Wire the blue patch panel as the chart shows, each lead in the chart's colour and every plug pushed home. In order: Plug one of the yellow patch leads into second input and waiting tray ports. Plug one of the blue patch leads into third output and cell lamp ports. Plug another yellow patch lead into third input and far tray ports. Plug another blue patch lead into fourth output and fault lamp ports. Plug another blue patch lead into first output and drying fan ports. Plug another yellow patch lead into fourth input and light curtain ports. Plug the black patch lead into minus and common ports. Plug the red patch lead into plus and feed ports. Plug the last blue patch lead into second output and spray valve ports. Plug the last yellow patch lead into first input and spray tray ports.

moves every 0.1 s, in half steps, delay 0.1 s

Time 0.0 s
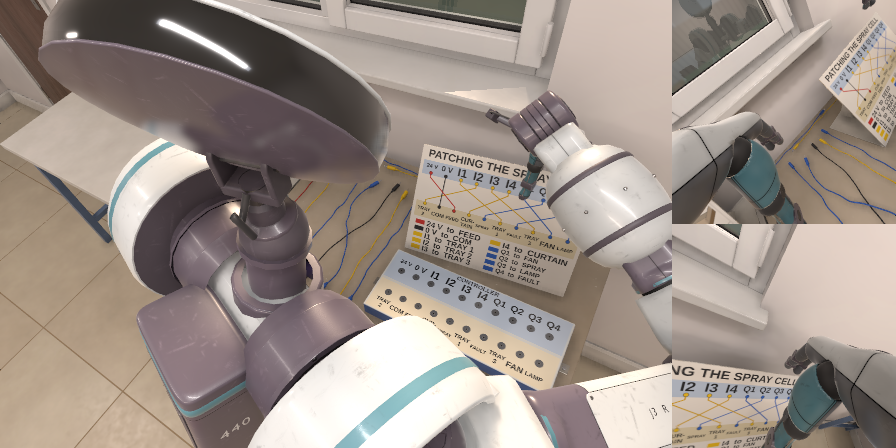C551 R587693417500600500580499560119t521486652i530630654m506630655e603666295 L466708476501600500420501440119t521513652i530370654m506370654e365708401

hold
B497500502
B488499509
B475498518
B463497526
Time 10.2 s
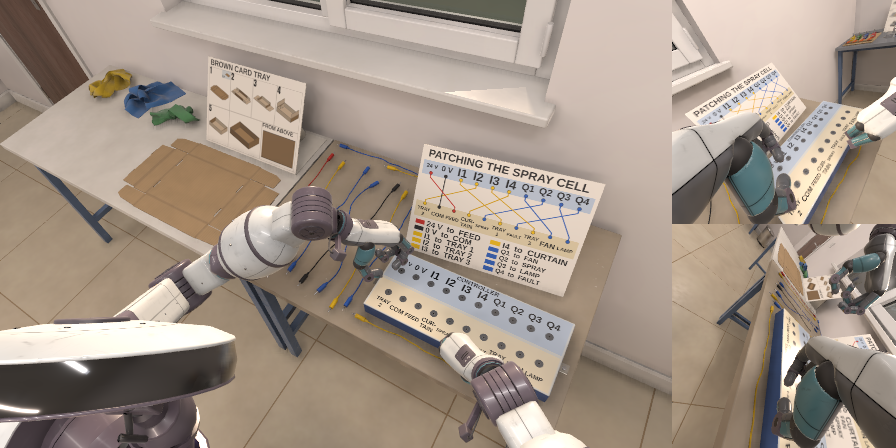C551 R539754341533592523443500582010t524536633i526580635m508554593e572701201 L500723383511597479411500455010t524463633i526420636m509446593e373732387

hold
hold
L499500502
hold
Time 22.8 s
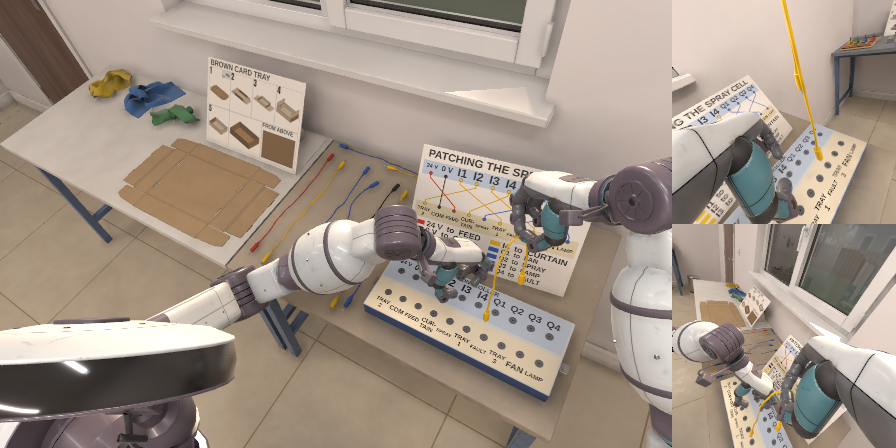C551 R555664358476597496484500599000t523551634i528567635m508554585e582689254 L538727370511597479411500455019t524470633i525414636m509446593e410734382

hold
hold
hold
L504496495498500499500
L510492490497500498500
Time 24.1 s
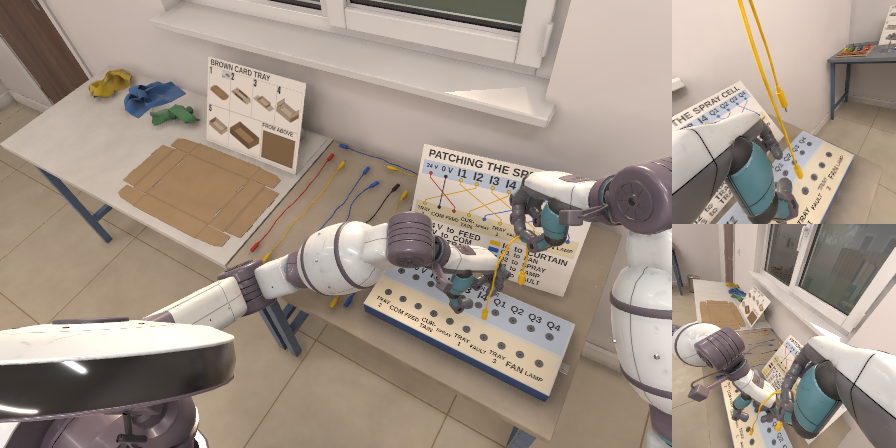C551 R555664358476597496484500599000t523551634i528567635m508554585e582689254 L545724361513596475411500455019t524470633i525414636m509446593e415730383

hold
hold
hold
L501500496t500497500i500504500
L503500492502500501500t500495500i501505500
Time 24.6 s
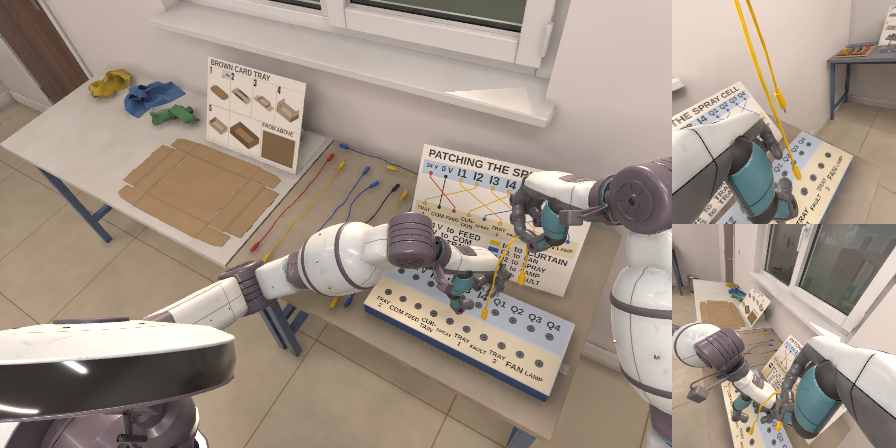C551 R555664358476597496484500599000t523551634i528567635m508554585e582689254 L545724361513596475411500455019t524470633i525414636m509446593e415730383

L505498486503500502500i501505500
L507498483t500497500i501505500
L507498483503500500500i500505500
L505500489t500498500i500505500
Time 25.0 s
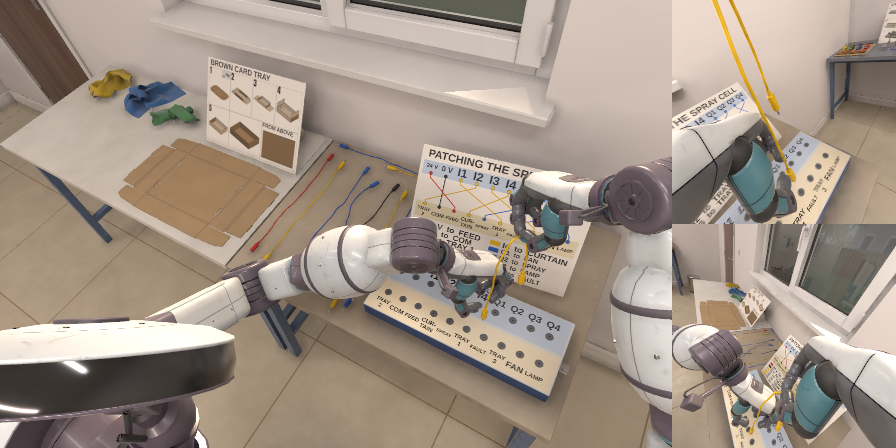C551 R555664358476597496484500599000t523551634i528567635m508554585e582689254 L546724358512596476411500455011t524465633i526421636m509446593e417729382

L504500495t500498500i501505500
Lt500497500i501505500
Lt500497500i501505500
Lt500496500i500505500
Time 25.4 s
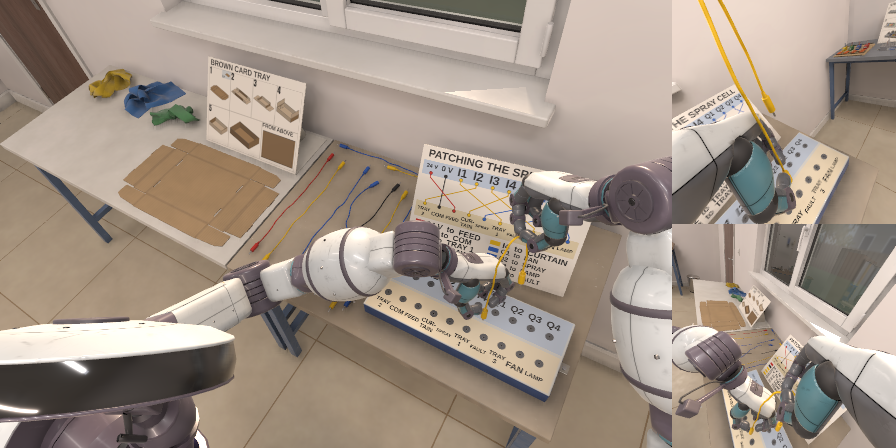C551 R555664358476597496484500599000t523551634i528567635m508554585e582689254 L546724357512597477411501455005t524462633i527427636m509446593e419729382

Lt500496500i500505500
Lt500495500i500505500
Lt500495500
Lt500495500i501505499
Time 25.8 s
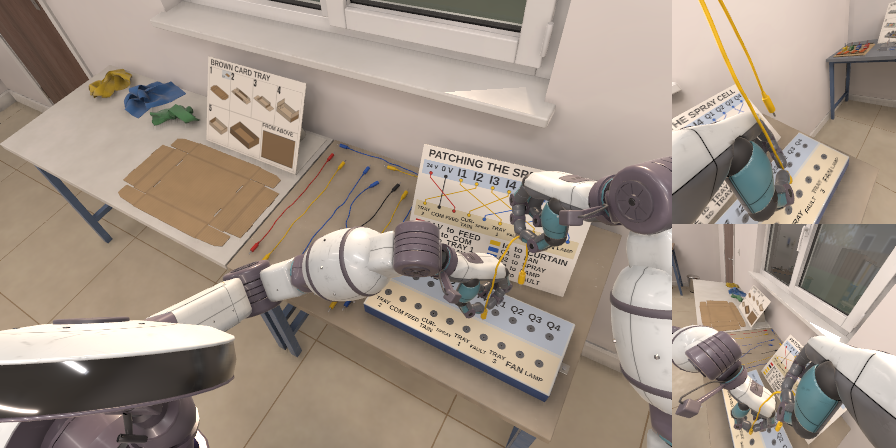C551 R555664358476597496484500599000t523551634i528567635m508554585e582689254 L546724357512597477411501455000t524457634i527434636m509446593e419729382

Lt500495500i501505499
Lt500495499i501504498
Lt500498498i500502498
Lt500495497i501505497m500500498
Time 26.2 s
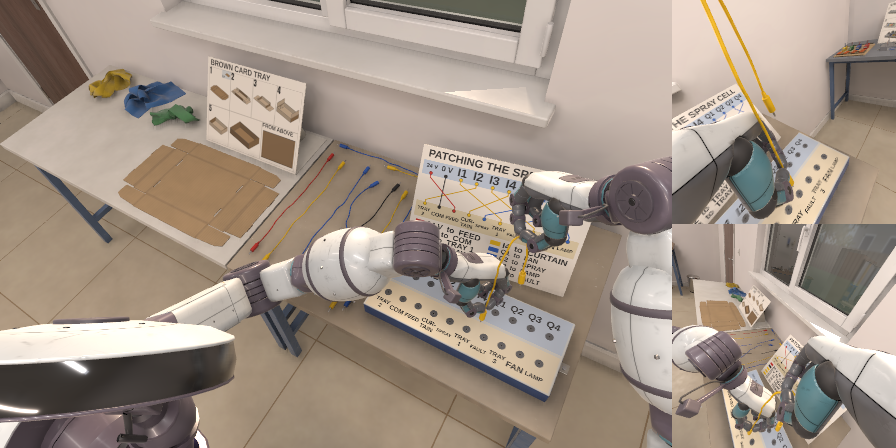C551 R555664358476597496484500599000t523551634i528567635m508554585e582689254 L546724357512597477411501455000t524454634i528435637m509446593e418729382

Li501506496m500501496
Li501506497
Lm500500496
Lm500500496
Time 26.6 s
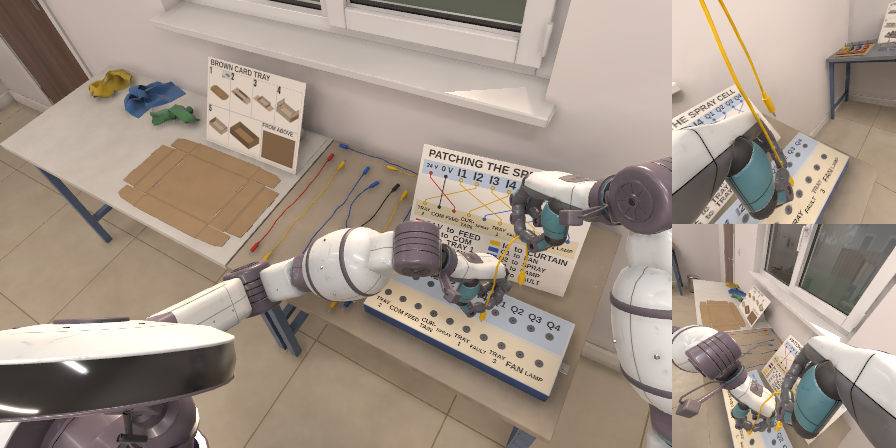C551 R555664358476597496484500599000t523551634i528567635m508554585e582689254 L546724357512597477411501455000t525454634i528435636m509446588e418729382

R503500500 L497498500m500500496
R505502496 L492492504m500500496
R511506491 L485482511m500500496
R522510484 L475466517m500500496
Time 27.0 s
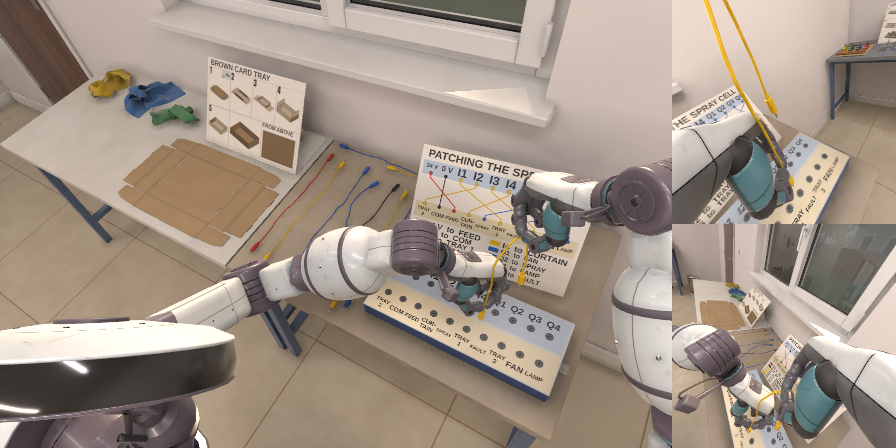C551 R556665358476597496484500599000t523551634i528567635m508554585e582689253 L545723358512597477411501455000t525454634i528435636m509446584e418729382

R531516478 L467450521m500500497
R537520473 L468432524m500499497
R540524469500502500500 L474420523
R537528473500506500500 L485412517m500498499e509430549
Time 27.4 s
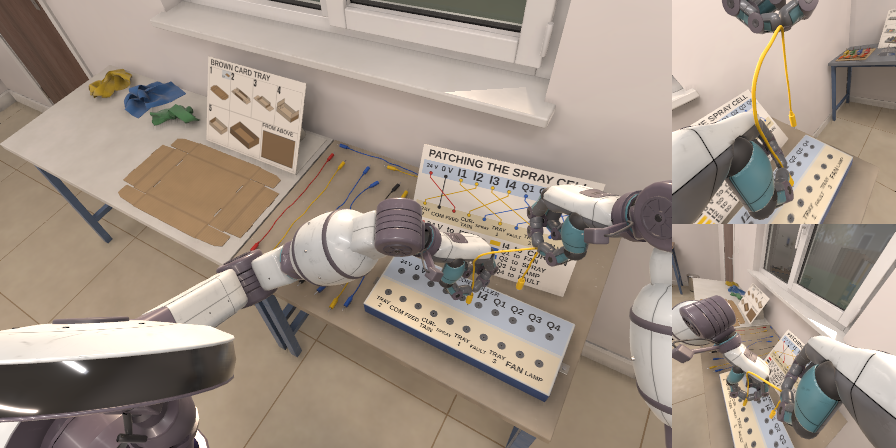C551 R562668353476597496485500599000t523551634i528567635m508554585e583690247 L539711363513597477411501455000t525454634i528435636m509445579e416725386

R527536480498510499500 L496406512e514412555
R515544489498514499500 L501402513e525420540
R506550495500518500500 L503404510e530426530
R500550497500520500500 L504402508e520408537
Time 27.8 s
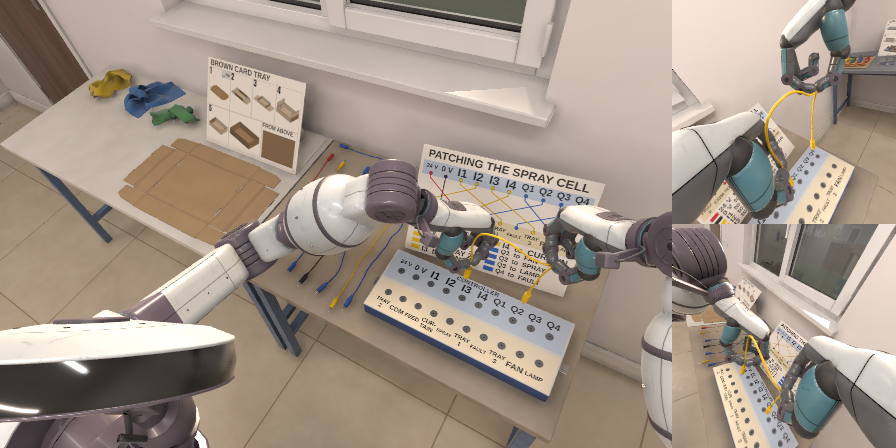C551 R567677349476597498493501600000t524551634i528567635m508554585e582693237 L538691365512597477411501455000t525454634i528435636m509444579e419710396

R497542498500518500500 L505400506e520406534
R497530500501512498500 L505402506e524414525
R500520500501508498500 L507406500e518406526
R500508500 L512402497e517396525
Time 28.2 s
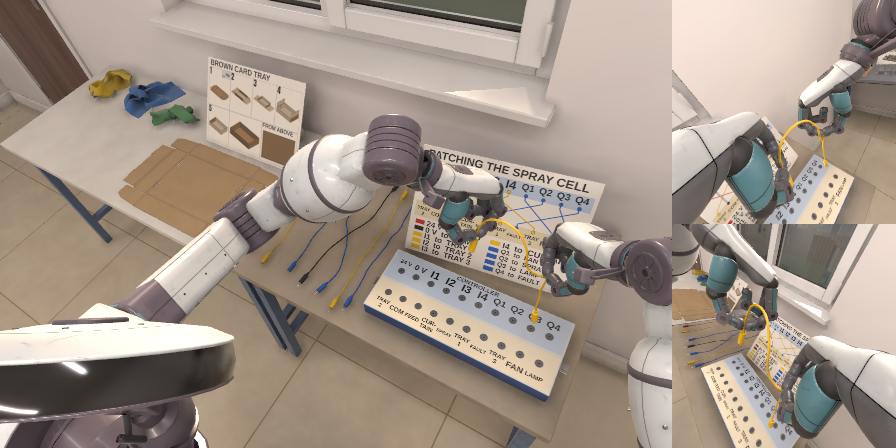C551 R567685349476597501504500600000t523551634i528567635m508554585e581696229 L539670366512597477411500455000t525454634i528435636m509444579e424692402

L514404495e512390521
L515418493e515408511
L512430494e507422508
L510452493498500499500e501440506
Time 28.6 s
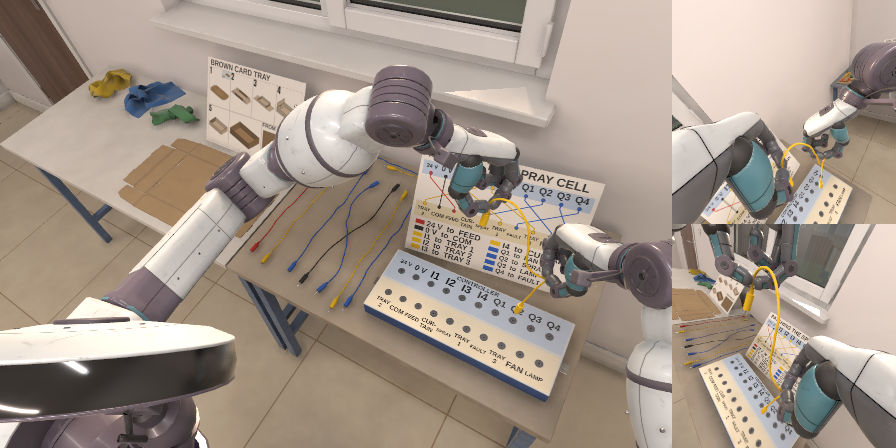C551 R567685349476597501506500600000t524551634i528567635m508554585e580696228 L542651365511597478411500455000t525454634i528435636m509444579e427669406

L505468496e496456505
L501486498e495480504
hold
hold
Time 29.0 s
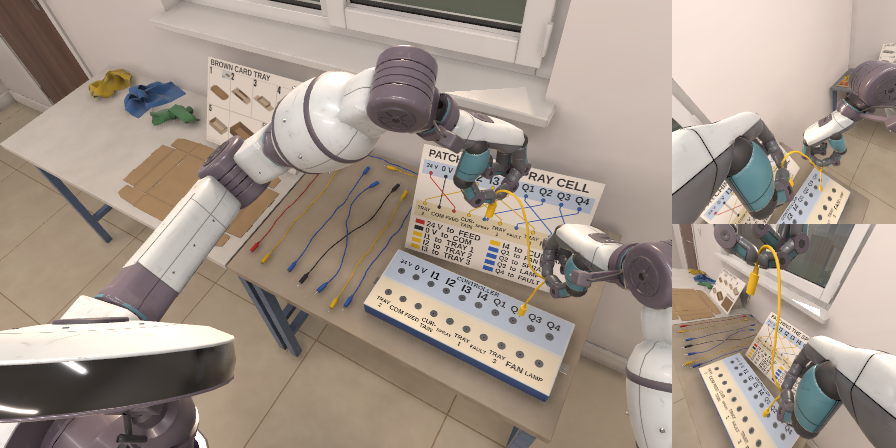C551 R567685349476597501506500600000t524551634i528567635m508554585e580696228 L542646364512597477411500455000t525454634i528435636m509444579e427659407

hold
hold
hold
hold
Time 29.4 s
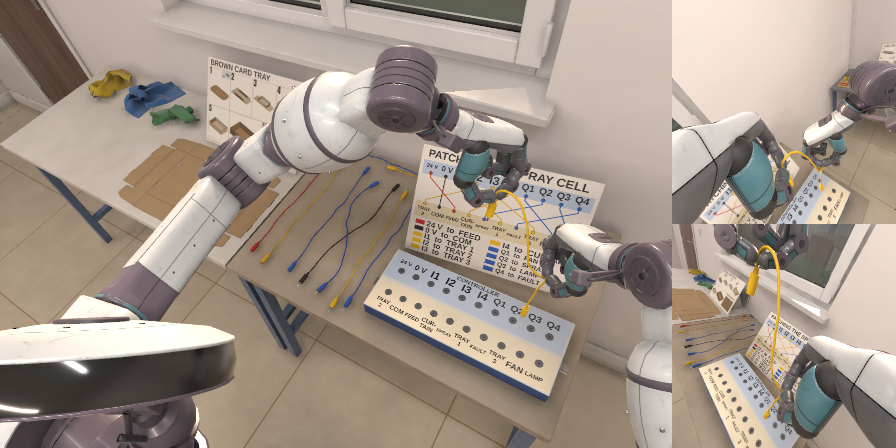C551 R567685349476597501506500600000t524551634i528567635m508554585e580696228 L543646364512597477411500455000t525454634i528435636m509444579e427660407

Ri500498499m500500501
Rt501496499i500504500m500500503
Rt500486501i498513500m500500506
Rt500480500i498518500m500500507
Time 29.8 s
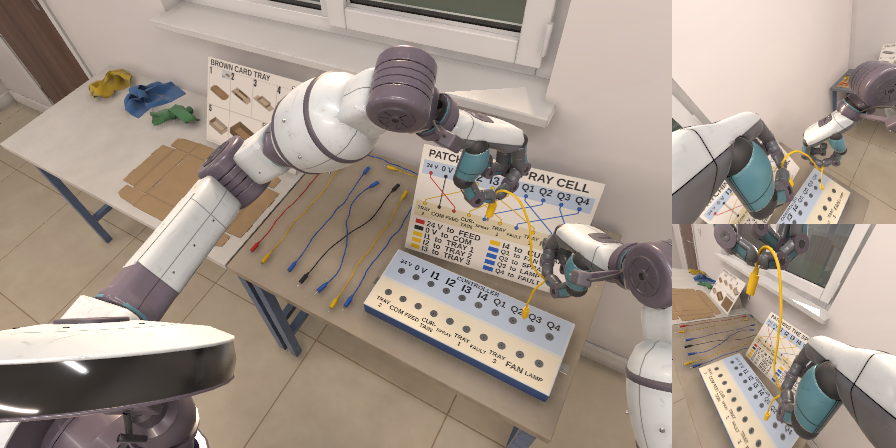C551 R567685349476597501506500600000t524549633i527569635m509554587e580696228 L542646364512597477411500455000t525454634i528435636m509444579e427660407

Rt500484500i498514500m500499504
Rm500500502
hold
hold
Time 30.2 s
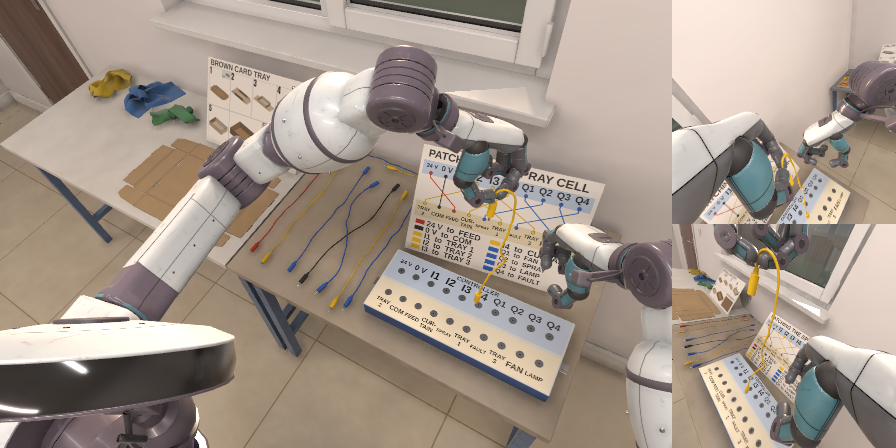C551 R567685349476597501506500600018t524531633i525586635m509554592e580696228 L542646364512597477411500455000t525454634i528435636m509444579e427660407

R500502500
hold
R500502500
R499506502
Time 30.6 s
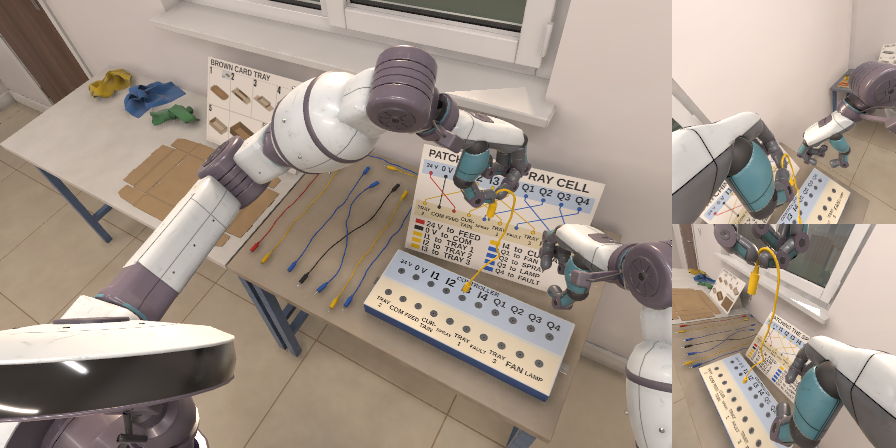C551 R567686349476597501506500600019t524531634i525586635m509554593e580696228 L542646364512597477411500455000t525454634i528435636m509444579e427660407

R500514503
R501528508
R502544514
R501566518
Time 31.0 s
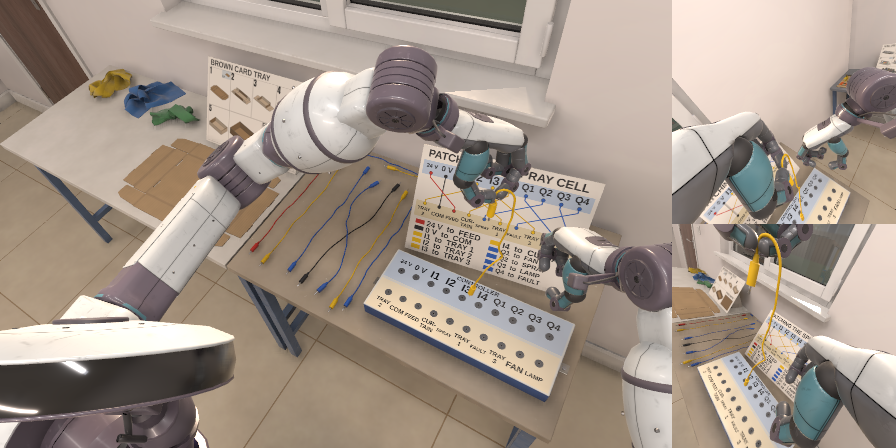C551 R567691351476597501505500600019t524531634i525586635m509554593e579698228 L542645364512597477411500455000t525454634i528435636m509444579e427660407

R502580521
R498588523
R495586521
R488584516
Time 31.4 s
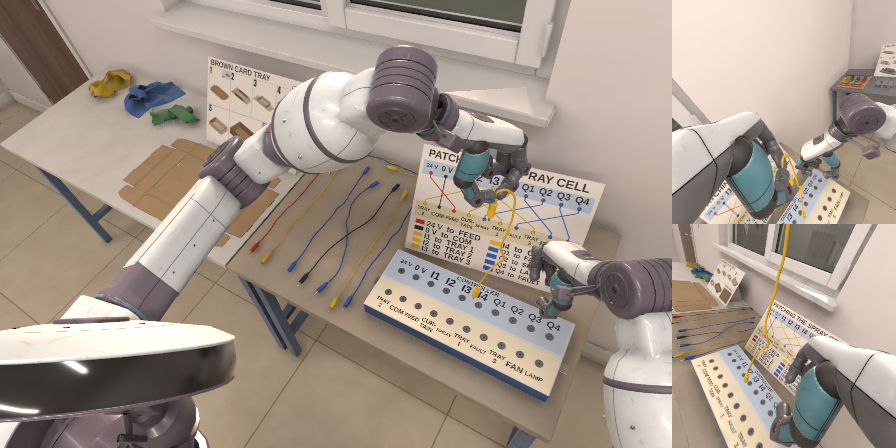C551 R567709356476597501505500600019t524531634i525586635m509554593e576706227 L543646364512597477411500455000t525454634i528435636m509444579e427660407

R483580513 L500498500
R483570510
R486556509
R490540507
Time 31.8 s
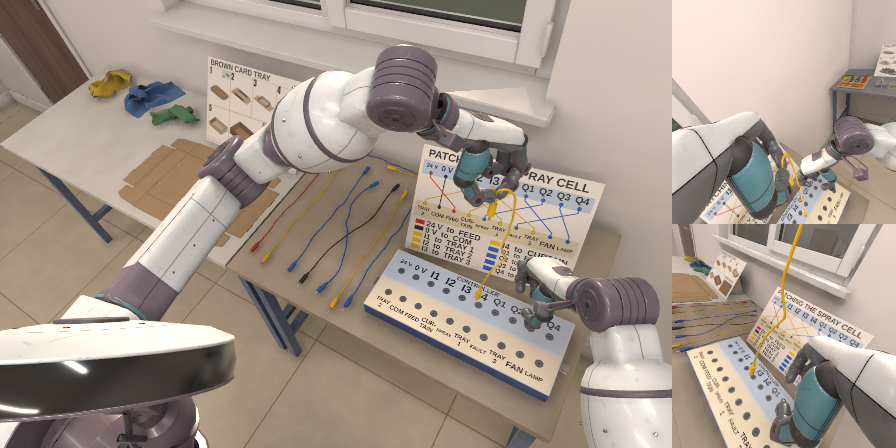C551 R564723358476597501505500600019t524531634i525586635m509554593e573711226 L543645364512597477411500455000t525454634i528435636m509444579e427659407

R492526504
hold
hold
R500500500
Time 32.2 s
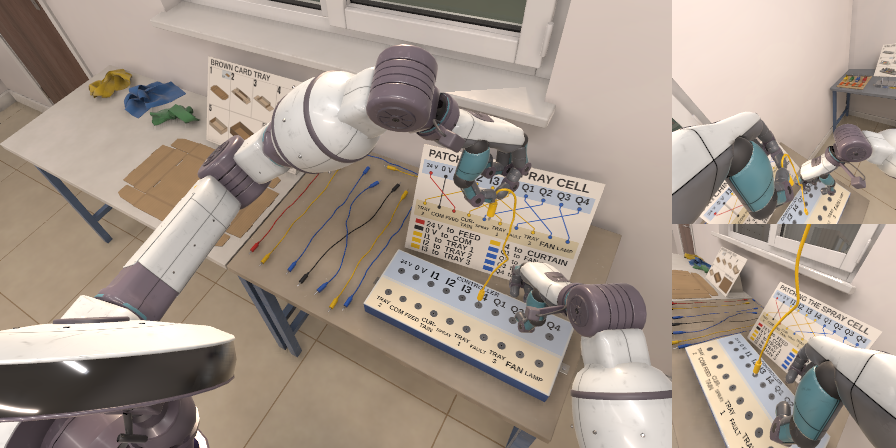C551 R563728359476597501505500600019t524531634i525586635m509554593e572714225 L543645364512597477411500455000t525454634i528435636m509444579e427659407

hold
hold
hold
hold
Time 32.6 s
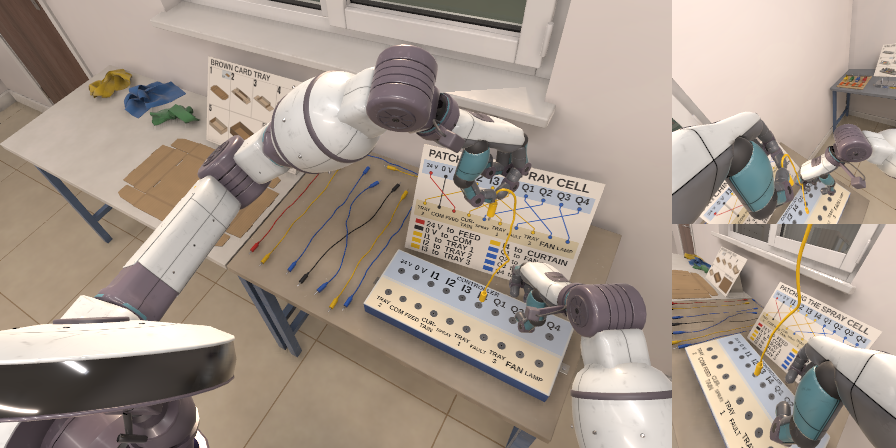C551 R563728359476597501505500600019t524531634i525586635m509554593e572714225 L543645364512597477411500455000t525454634i528435636m509444579e427659407

hold
hold
hold
hold
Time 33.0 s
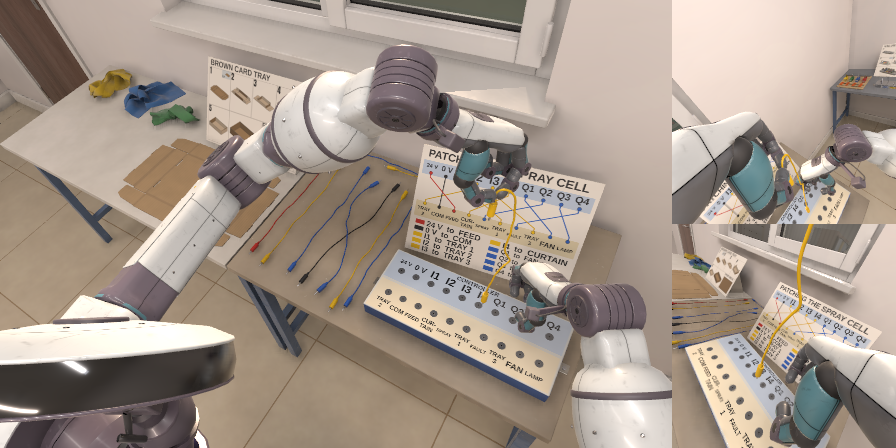C551 R563728359476597501505500600019t524531634i525586635m509554593e572714225 L543645364512597477411500455000t525454634i528435636m509444579e427659407

hold
hold
hold
hold
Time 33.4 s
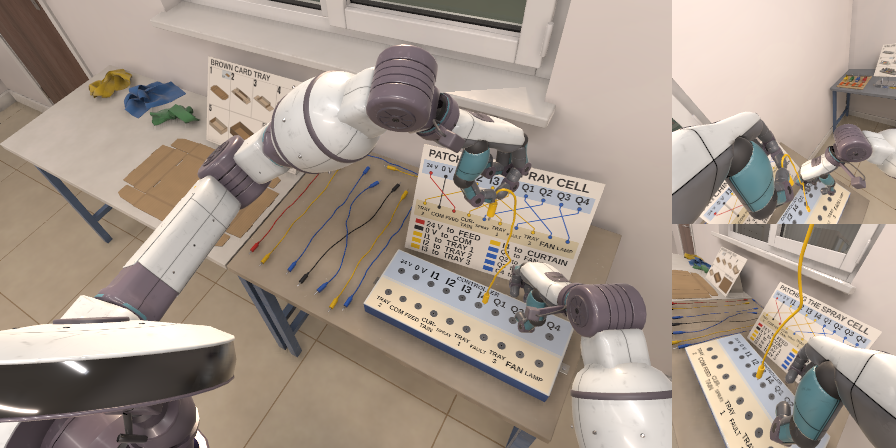C551 R563728359476597501505500600019t524531634i525586635m509554593e572714225 L543645364512597477411500455000t525454634i528435636m509444579e427659407

hold
hold
hold
hold
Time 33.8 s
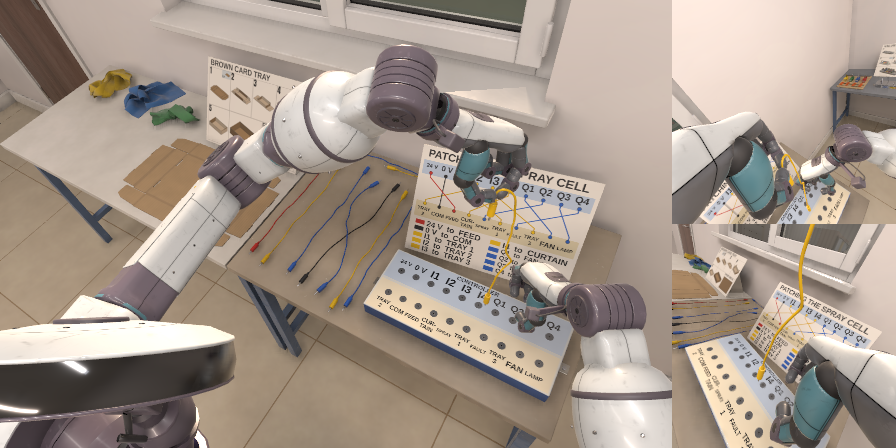C551 R563728359476597501505500600019t524531634i525586635m509554593e572714225 L543645364512597477411500455000t525454634i528435636m509444579e427659407

hold
hold
hold
hold
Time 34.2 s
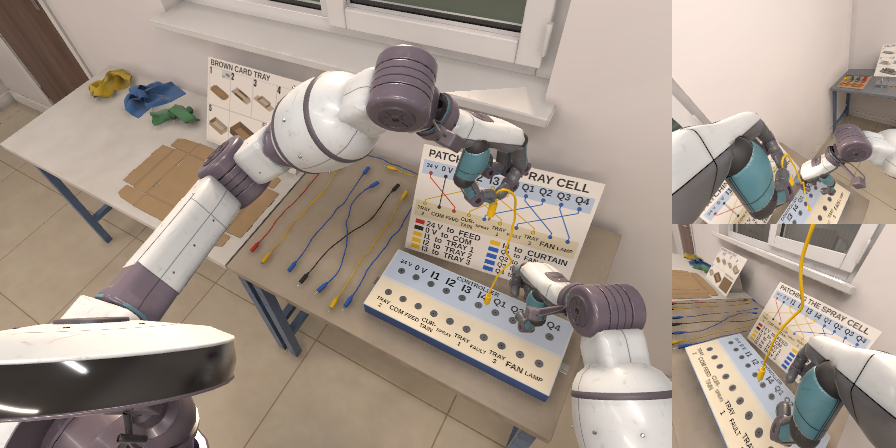C551 R563728359476597501505500600019t524531634i525586635m509554593e572714225 L543645364512597477411500455000t525454634i528435636m509444579e427659407

hold
R500496507
R497492515499500502500
R489490522
R482490524500500503500
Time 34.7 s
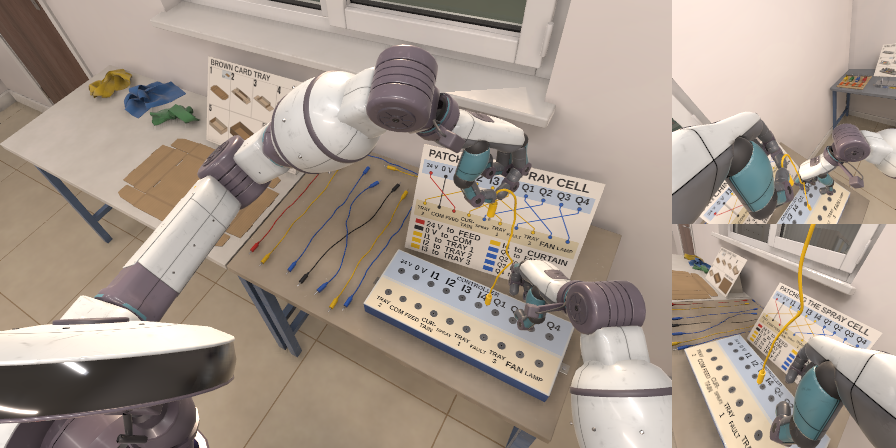C551 R563727360475597501505500600019t524531634i525586635m509554593e572714227 L543645364512597477411500455000t525454634i528435636m509444579e427659407

R478490524
R475490517 L500500500
R479494509
R483498503
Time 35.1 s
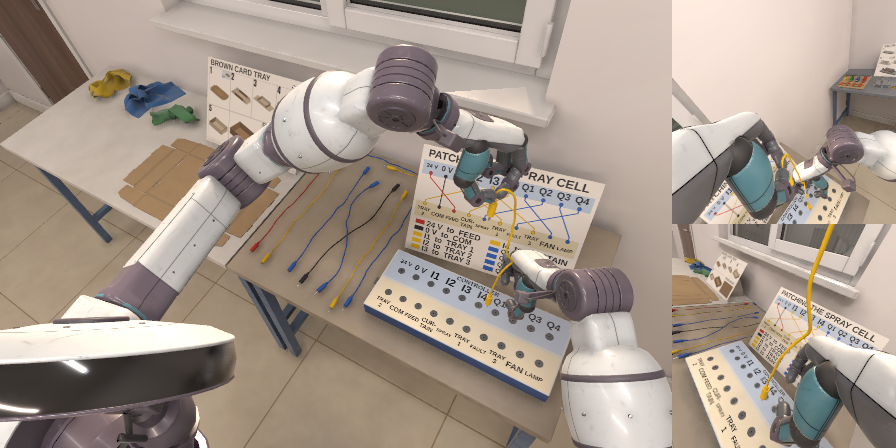C551 R558725365474597501505500600019t524531634i525586635m509554593e571715233 L543645364512597477411500455000t525454634i528435636m509444579e427659407

R490500500
hold
hold
hold
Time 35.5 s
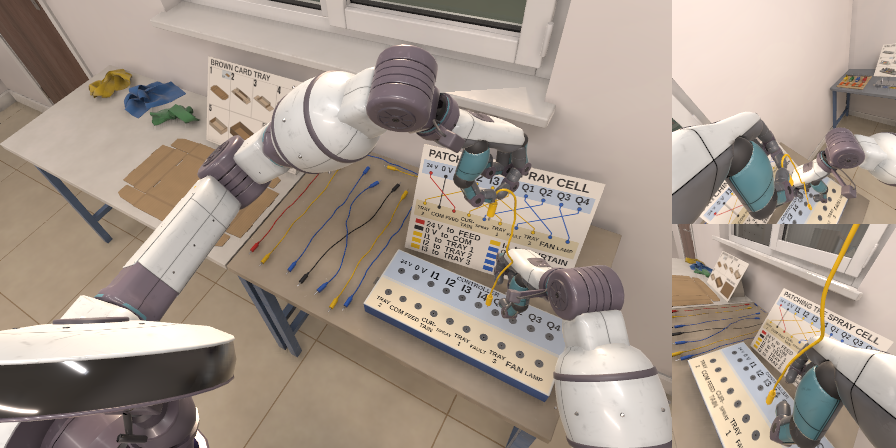C551 R556725365474597501505500600019t524531634i525586635m509554593e571716233 L543645364512597477411500455000t525454634i528435636m509444579e427660407

R496500499t500504500i500496500
R491498499500500497500t500505500i501495500
R485498497i501495500
R481498499i501495500
R483500500t500501500i500495500
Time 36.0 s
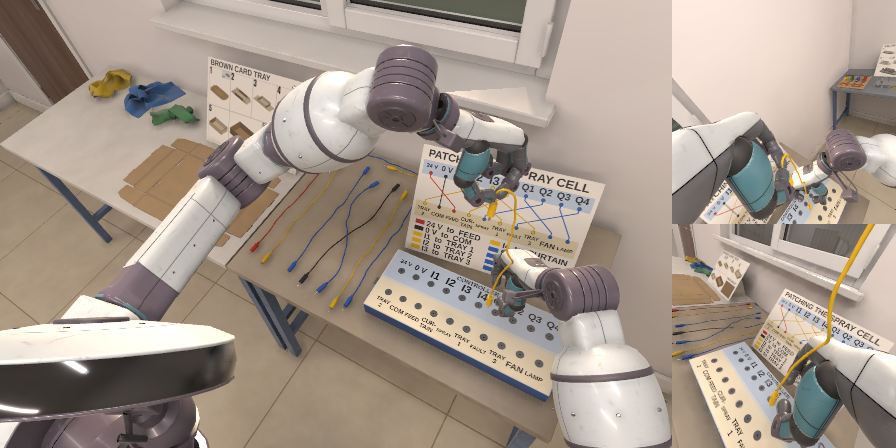C551 R554724365476597501505500600012t524535634i526581635m509554593e571716233 L543645364512597477411500455000t525454634i528435636m509444579e427660407

R487500501t500502500i500495500
Rt500503500i500495500
R498500499t500503500i501495500
Rt500503500i501495500
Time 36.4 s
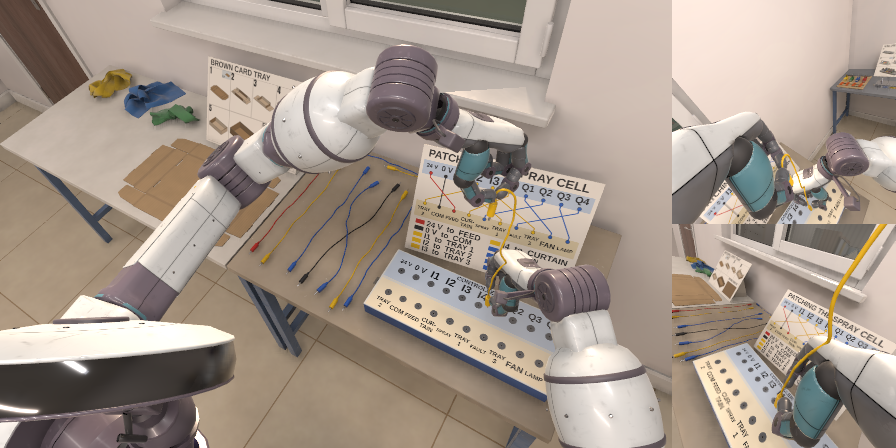C551 R551724365476597501505500600006t524538634i527574635m509554593e571716234 L543645364512597477411500455000t525454634i528435636m509444579e427660407

Rt500504500i501495500
Rt500504500i500495500
Rt500505500i500495500
Rt500505500
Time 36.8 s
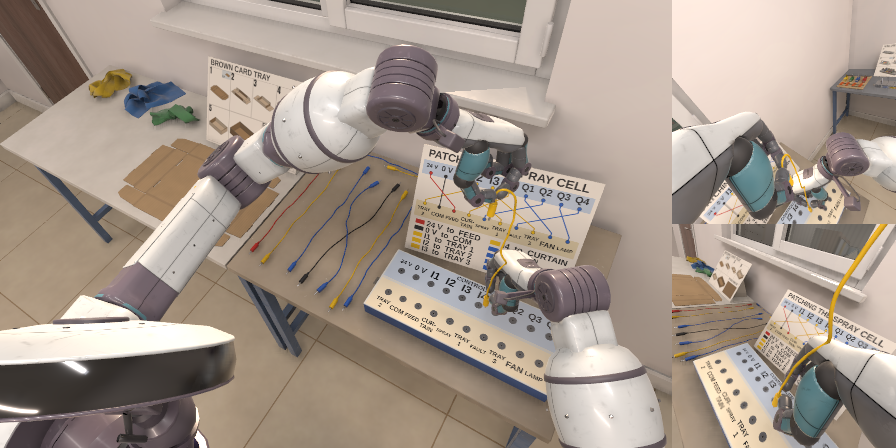C551 R551724365475597501505500600000t524542634i527569636m509554593e571716233 L543645364512597477411500455000t525454634i528435636m509444579e427660407

Rt500505500
Rt500505499i500499500
Rt500505499
Rt500501499i500498499
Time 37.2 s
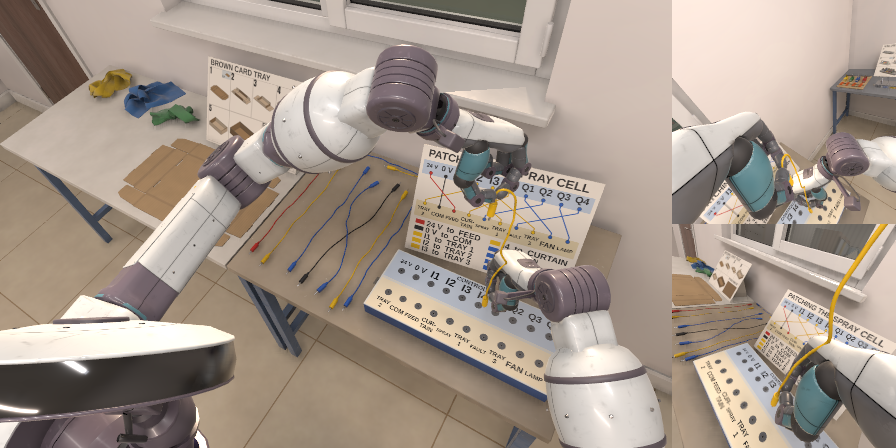C551 R551724365475597501505500600000t524547634i528566636m509554593e571716234 L543645364512597477411500455000t525454634i528435636m509444579e427660407

Rt501503498i501496498m500500497
Rt500501499i500497499
Rt500498499i500502499
Rt500492501i499510500m500500501
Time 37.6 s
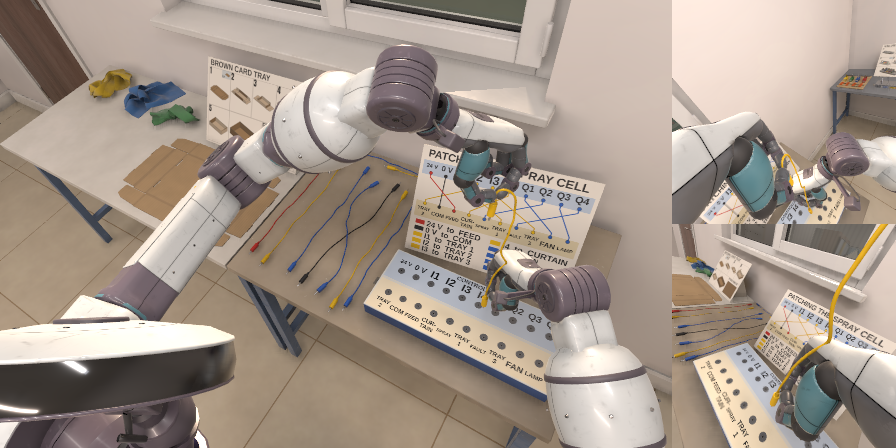C551 R551724365475597501505500600000t524548633i528565635m509554590e571716234 L543645364512597477411500455000t525454634i528435636m509444579e427660407

Rt500489502i498514500m500500503
Rt500491500i498512500
Ri499506500
hold
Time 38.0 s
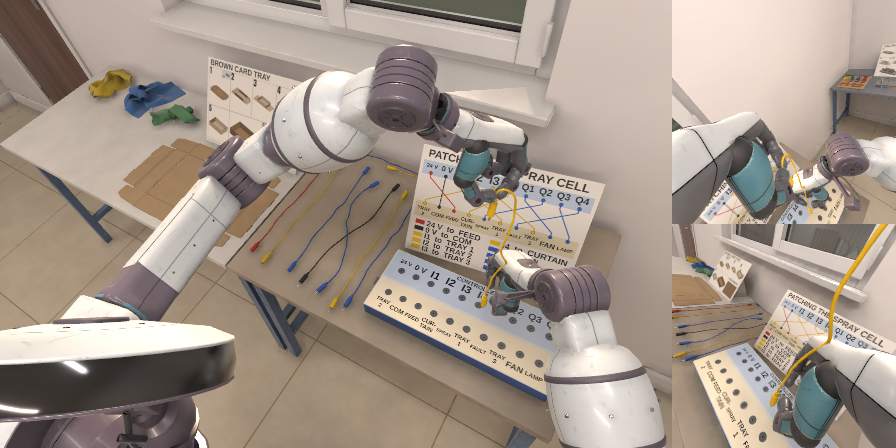C551 R551724365475597501505500600008t524538634i526579635m509554593e571716234 L543645364512597477411500455000t525454634i528435636m509444579e427660407

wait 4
R503500500
R507502500500500503500
R513502499501500506500
R518500499500500507500
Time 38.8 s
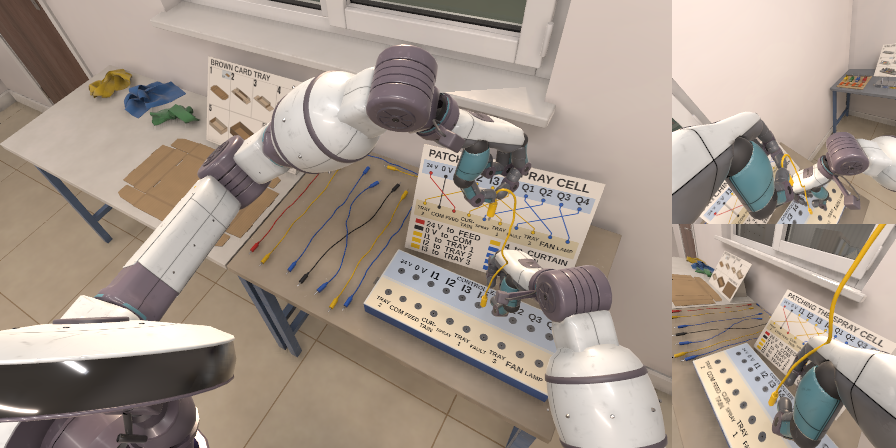C551 R552725365474597501505500600010t524537633i526580635m509554593e571716233 L543645364512597477411500455000t525454634i528435636m509444579e427660407

R520500500501500508500
R518500499501500508500
R513502499500500507500
R510500500
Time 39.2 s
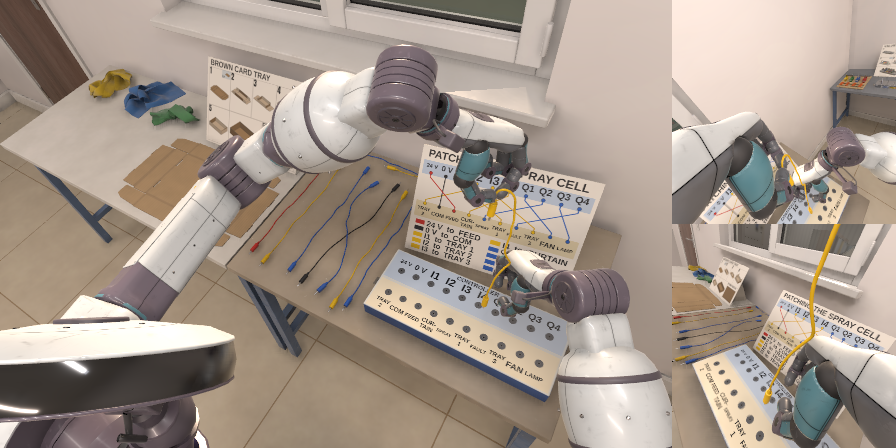C551 R556724364468595502505500600010t524537633i526580635m509554593e571716232 L543645364512597477411500455000t525454634i528435636m509444579e427660407

hold
hold
hold
hold
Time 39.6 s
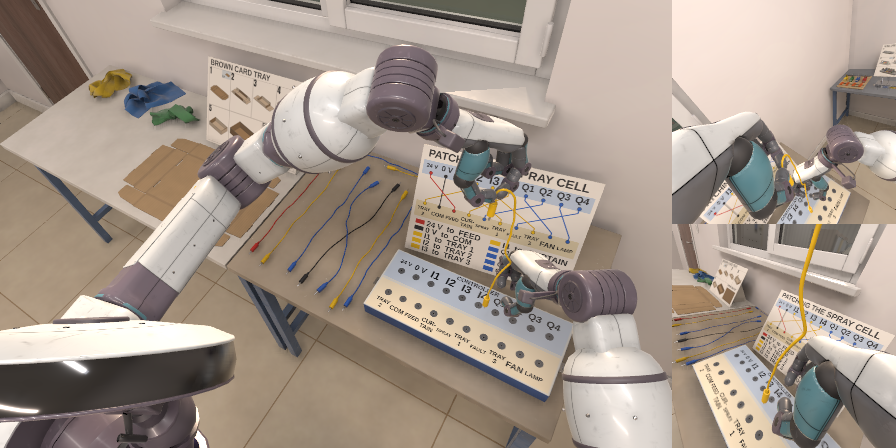C551 R557725365468595501505500600010t524537633i526580635m509554593e571716232 L543645364512597477411500455000t525454634i528435636m509444579e427660407

hold
hold
hold
hold
hold
